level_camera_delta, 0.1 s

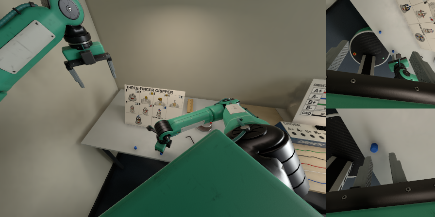R 0 641 269, -1 100 0, 41 0 91, 30. L -256 237 379, 0 100 0, 82 0 57, 110. Base. Camera 706, 0 73 68, 100 0 0

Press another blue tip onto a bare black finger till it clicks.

R487514492500500500500 L500500500500500500500 B500500500
